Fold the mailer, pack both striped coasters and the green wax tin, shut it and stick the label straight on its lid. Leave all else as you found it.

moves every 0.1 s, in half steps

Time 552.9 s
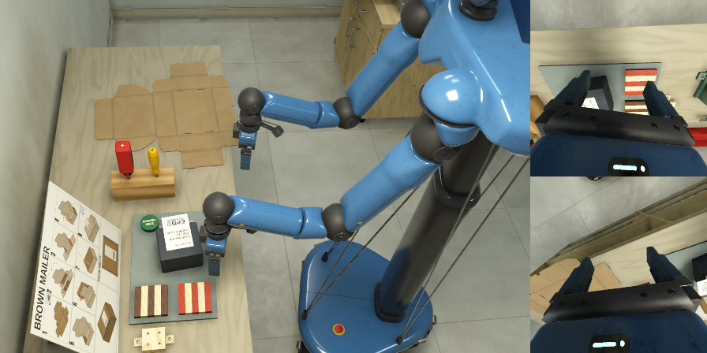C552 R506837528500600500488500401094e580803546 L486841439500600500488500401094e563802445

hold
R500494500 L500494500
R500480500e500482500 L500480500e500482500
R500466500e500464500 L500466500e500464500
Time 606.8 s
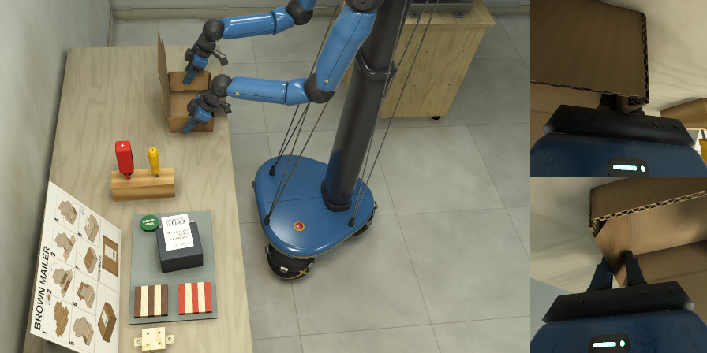C552 R449860637455589491510495401026e549802670 L452867583446584494510500400014e560801570

R467536500511504523490
R471532506508504517500
R478524510503502508490
R482522509
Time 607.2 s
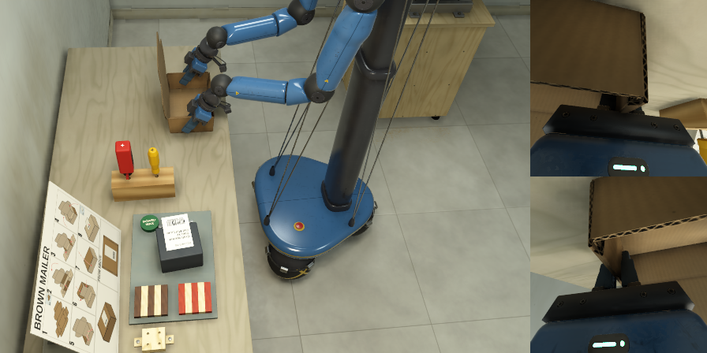C552 R446863638446584494510499401014e551802670 L452867583446584494511500401014e559801570

R485522504502502501494
hold
hold
hold
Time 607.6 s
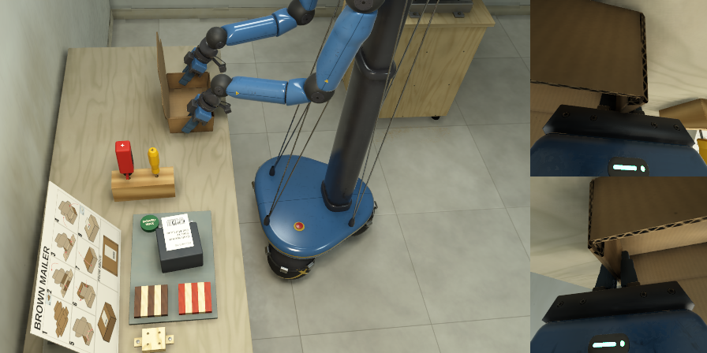C552 R446863638446584494510500401013e550802670 L452867583446584494511500401014e559801570

hold
hold
hold
hold
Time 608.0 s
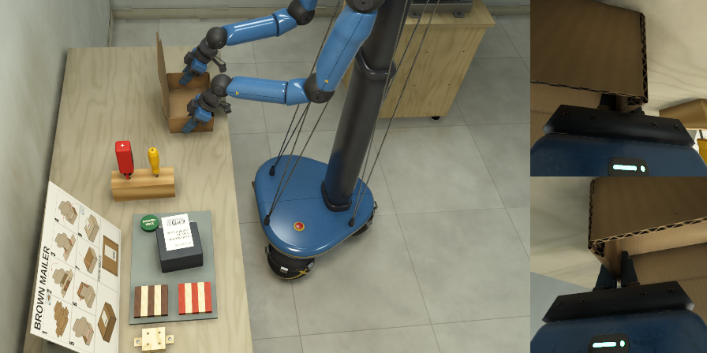C552 R446863638446584494510500401013e550802670 L452867583446584494511500401014e559801570

hold
hold
hold
R492524503500500500500
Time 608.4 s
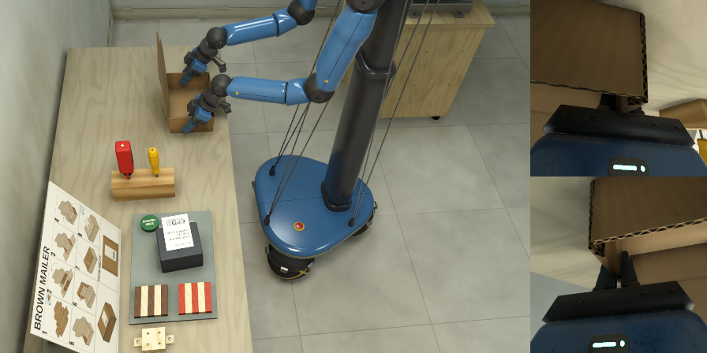C552 R446863638445584494511500401013e550802670 L452867583446584494511500401014e559801570

R495532502500498500500
R495540502
R496548503
R496550503
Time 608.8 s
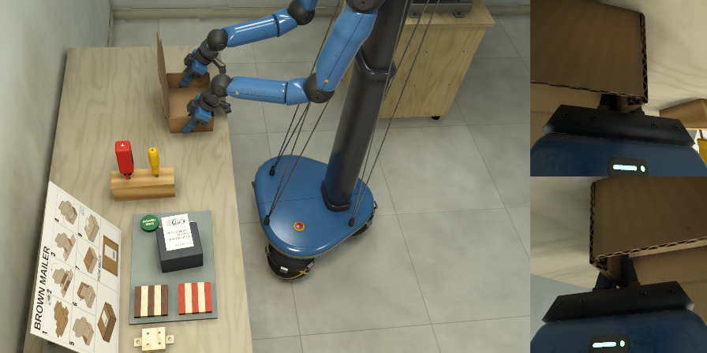C552 R445865638444583493512500401013e551802670 L452867583446584494511500401014e559801570

R498550504
R498548504
R498548504
R498548504
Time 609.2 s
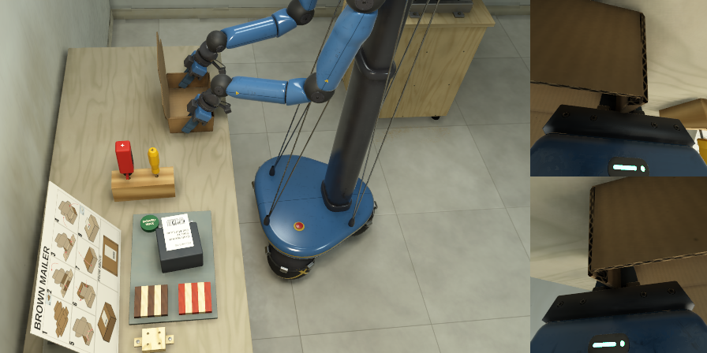C552 R445867638445583494512500401013e550802670 L452867583446584494511500401014e559801570

hold
hold
hold
hold
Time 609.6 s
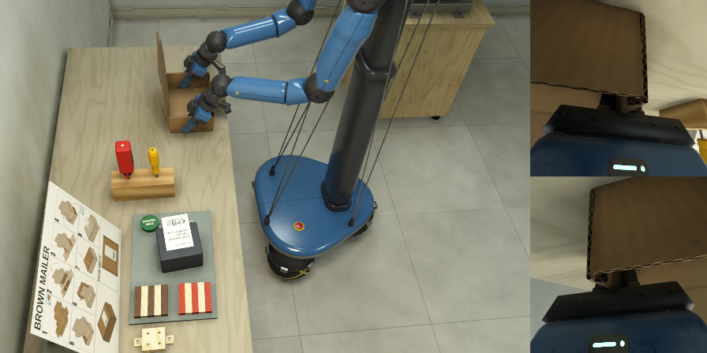C552 R446867638445583494511500401013e549802670 L452867583446584494511500401014e559801570

hold
hold
hold
R496522503 L499514502502502501500
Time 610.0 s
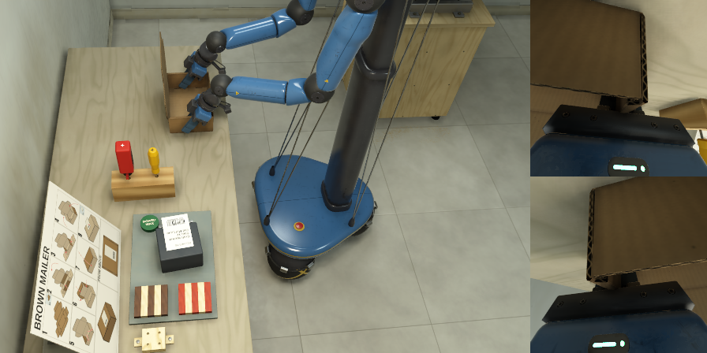C552 R446868638445584494511500401013e549802670 L452867583446584494511500401014e559801570

R496504498 L500502500502498501500
R496492489500494500500 L510492493500494500500
R499482479500488500500 L523482484499488502500
R509480467498484499500 L542480476502484501500
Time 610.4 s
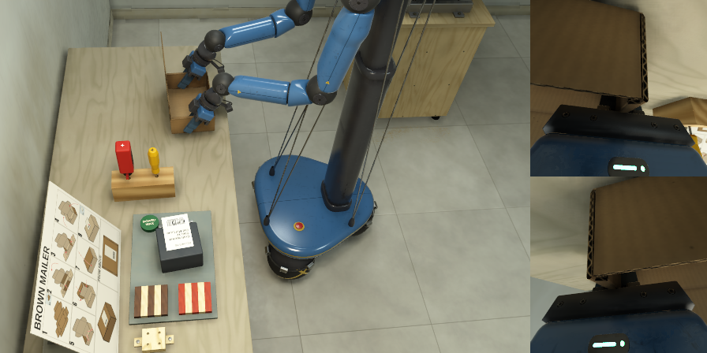C552 R445866636446584491516500401013e550803670 L454866581446584491516499401014e563802569

R514484460498480499500 L552484469502480501500
R511490463500482500500 L546490473500482500500
R505498471501488498500 L532496480500488500500
R499502484501494498500 L514502489500494500500
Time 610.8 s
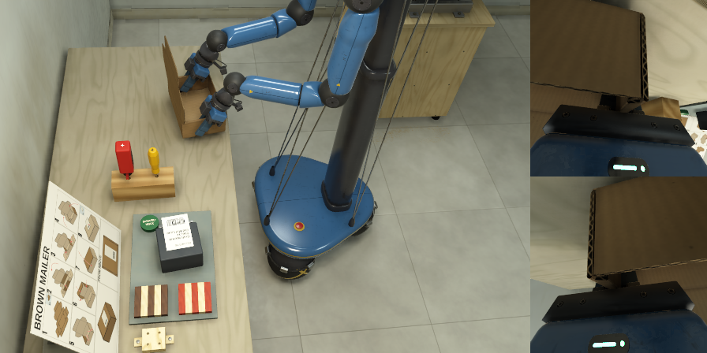C552 R447863629447584484529500404013e550802670 L464863575448584484529500404014e572803567

hold
R499502502498500499500 L501502503
hold
hold
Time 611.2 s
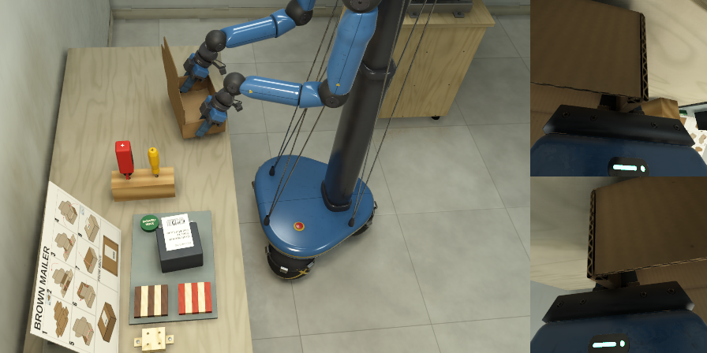C552 R447863628448584483530500405013e550802670 L464863575448584483530500405014e572803567

B500501500
B499506497
B499514490
B500524483
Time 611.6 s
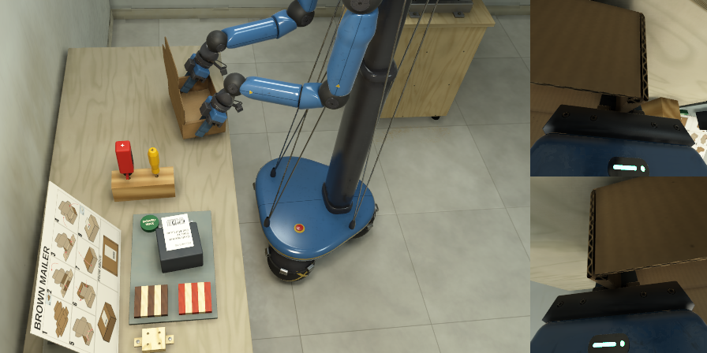C552 R448863628448584484528499404013e552802667 L464863574448584484528500404014e572803565

B501534477
B501541472
B500547467
B500551464
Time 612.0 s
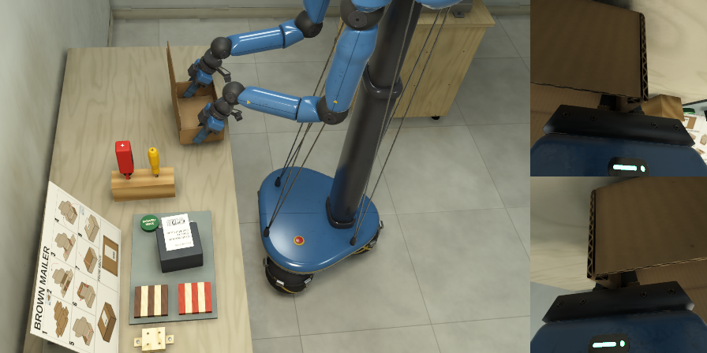C552 R451863621446584489519500402013e558802653 L462863566447584490519500402014e569803549

B501553463
B501553463
B501551463
B501548465
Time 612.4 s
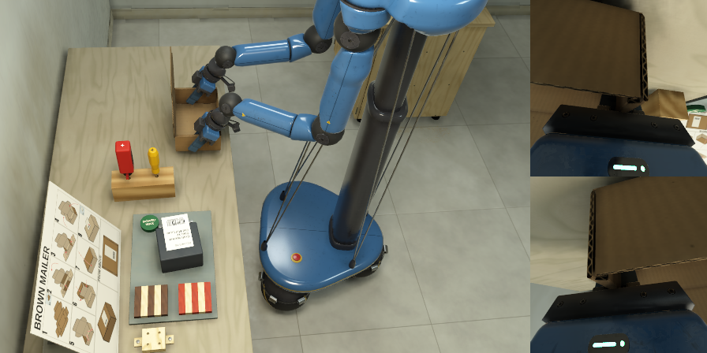C552 R455863613445584495508500400013e564802632 L459863557446584496508500400014e564803528

B501544469
B500537474
B500529479
B500520486
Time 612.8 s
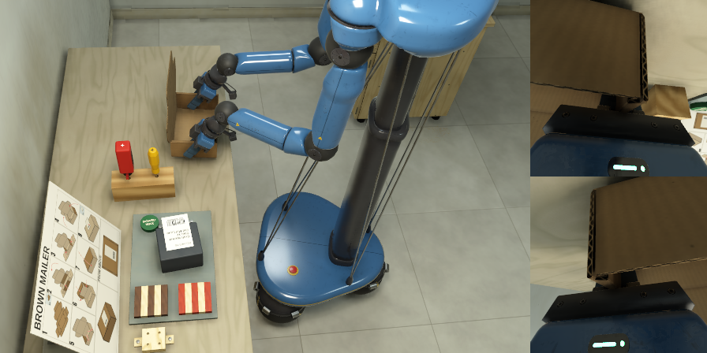C552 R456863608445584500501500400013e567802617 L457863551446584500501500400014e558803513

B500511493
hold
hold
hold
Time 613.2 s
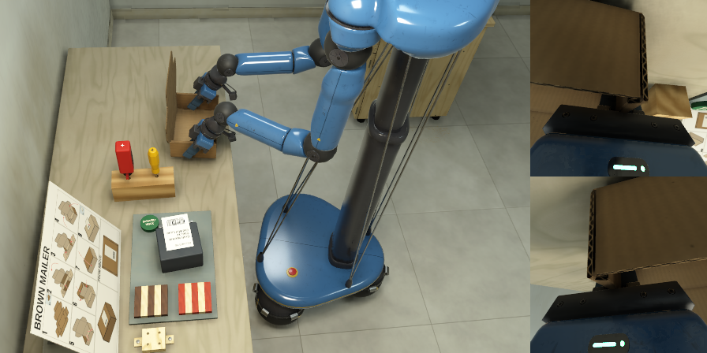C552 R456863607445584500500500400013e567802615 L456863551446584500500500400014e557803511

hold
hold
hold
R504500497 L501502498500500500500 B500500500
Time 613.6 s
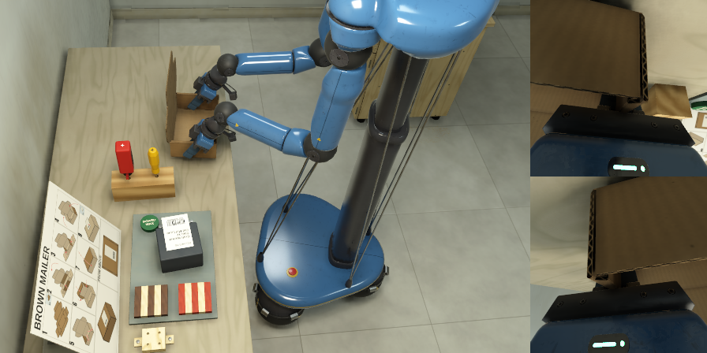C552 R456863607445584500500500400013e567802615 L456863551446584500500500400014e557803511

R505504498 L501506498
R508514497 L503512499
R508520497500500500500 L503518499500500500500
R505518498 L500518500
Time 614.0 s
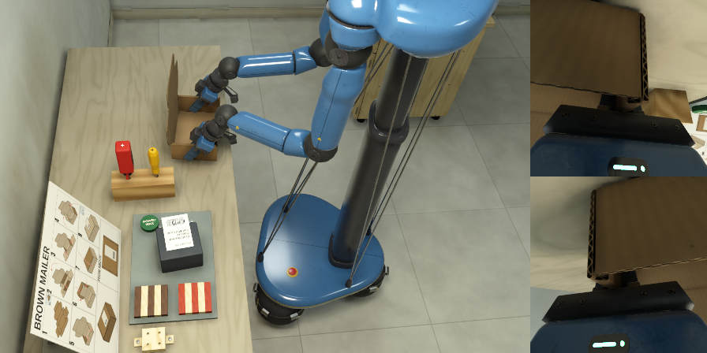C552 R458867607445584501499500400013e568802615 L457867551446584501499500400014e557803511

R504512497500498500521 L498512499500500500521
hold
R501500498 L498500499
R501492498 L498492499
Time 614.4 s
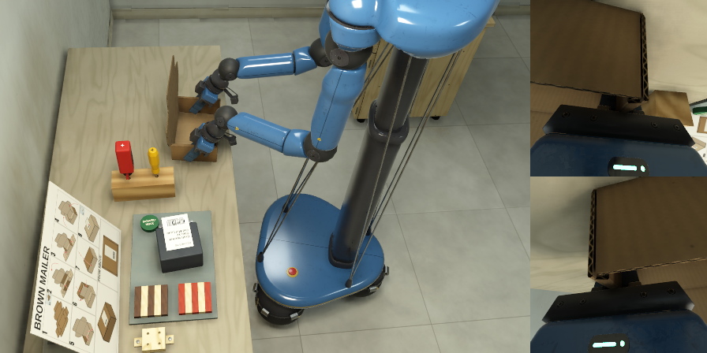C552 R458867607446584501499500400023e568802615 L457867551446584501498500400019e557803511

R503478499 L500480500
R513456500 L513458500
R527432499 L527432499
R536416499 L538416500
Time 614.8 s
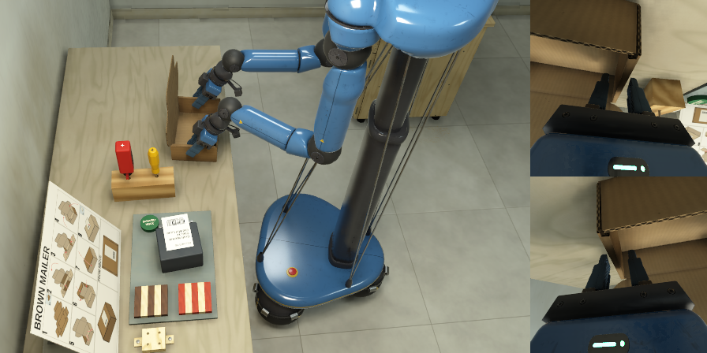C552 R462856607445584500499500400034e572803616 L461856551446584501499500400035e560803509

R536410499503496499516 L538410494500498500540
R516422503506478496500 L526416473500498496540
R492436507508456493500 L510428450500498491540
R477432511511444496500 L502442419501498487531
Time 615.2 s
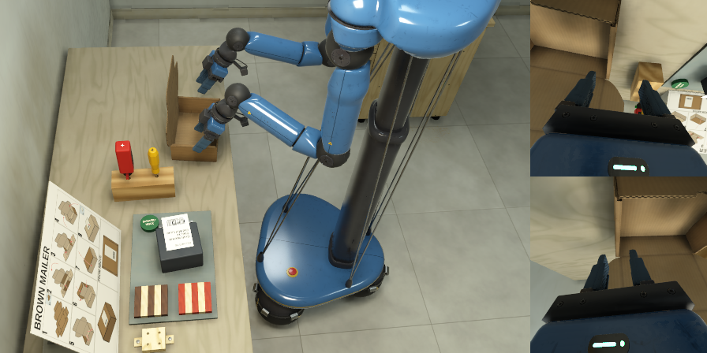C552 R464838608449585492522504403045e574803616 L466838543449586501500501400085e565802507

R469420514512440503500 L502454393501498485500
R467416518512438508500 L506474379501496485500
R466420521512436508500 L510492374500496487500
R452442531512434503500 L511500373500496487500
